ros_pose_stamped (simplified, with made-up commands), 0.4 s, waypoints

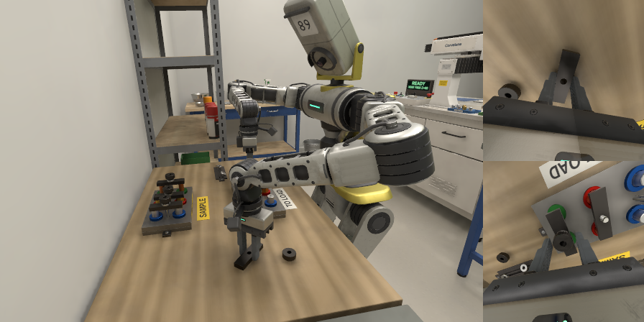R 328 -56 105, 0 0 -100, 17 99 0, 42. L 405 298 14, 0 0 -100, 73 -68 0, 26. Base. Camera 494 814 440, -14 -93 -33, -99 17 -4
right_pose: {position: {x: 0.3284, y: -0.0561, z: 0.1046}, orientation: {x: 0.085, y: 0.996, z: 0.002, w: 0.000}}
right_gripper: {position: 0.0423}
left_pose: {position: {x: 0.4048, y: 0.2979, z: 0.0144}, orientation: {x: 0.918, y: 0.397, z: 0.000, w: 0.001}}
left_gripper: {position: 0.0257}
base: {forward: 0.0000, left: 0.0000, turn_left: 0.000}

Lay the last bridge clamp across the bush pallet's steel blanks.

right_pose: {position: {x: 0.3283, y: -0.0562, z: 0.1044}, orientation: {x: -0.158, y: 0.988, z: 0.003, w: 0.000}}
right_gripper: {position: 0.0023}
left_pose: {position: {x: 0.4043, y: 0.2976, z: 0.0143}, orientation: {x: 0.918, y: 0.397, z: 0.000, w: 0.001}}
left_gripper: {position: 0.0013}
base: {forward: -0.0004, left: -0.0001, turn_left: 0.000}
